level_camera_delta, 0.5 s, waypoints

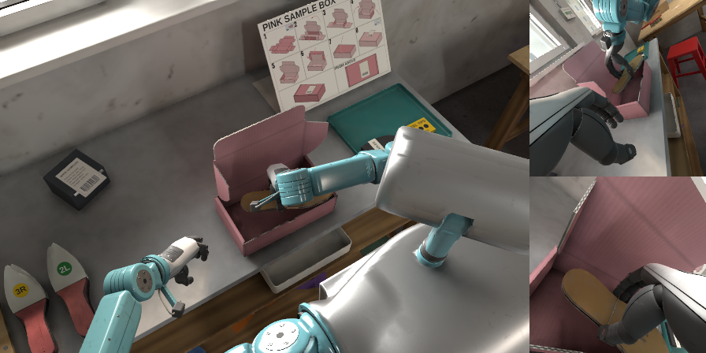R 29 1034 650, 1 100 0, -17 0 99, 54, tips 15 12 124, 21 81 125, 4 82 125. L -153 996 443, 15 98 12, -41 17 -90, 40, tips 15 -19 124, 21 -74 125, 4 -75 125. Base. Camera 1931, 0 82 57, 100 0 0

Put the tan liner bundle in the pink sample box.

R488501495500500501485t501520497i500488498m500490498 L500500500500500500499t500500500i500500500m500500500 B500500500
